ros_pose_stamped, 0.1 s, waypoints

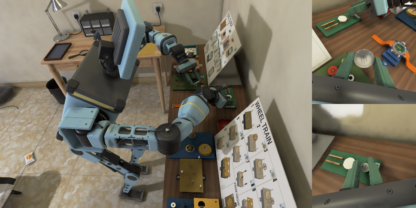R 684 110 904, 69 44 -57, 52 -85 -3, 19. L 503 230 929, 53 -62 -58, -77 -64 -1, 42. Base. Camera 525 -734 1747, -20 68 -71, 98 15 -13
right_pose: {position: {x: 0.6840, y: 0.1100, z: 0.9042}, orientation: {x: -0.855, y: -0.233, z: -0.443, w: 0.136}}
right_gripper: {position: 0.0187}
left_pose: {position: {x: 0.5026, y: 0.2299, z: 0.9294}, orientation: {x: 0.804, y: -0.380, z: 0.416, w: 0.190}}
left_gripper: {position: 0.0417}
base: {forward: 0.0000, left: 0.0000, turn_left: 0.000}

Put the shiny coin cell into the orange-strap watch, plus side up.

right_pose: {position: {x: 0.6017, y: 0.1040, z: 0.9265}, orientation: {x: -0.857, y: -0.231, z: -0.441, w: 0.136}}
right_gripper: {position: 0.0143}
left_pose: {position: {x: 0.5027, y: 0.2302, z: 0.9296}, orientation: {x: 0.805, y: -0.377, z: 0.416, w: 0.191}}
left_gripper: {position: 0.0318}
base: {forward: -0.0002, left: -0.0001, turn_left: 0.000}
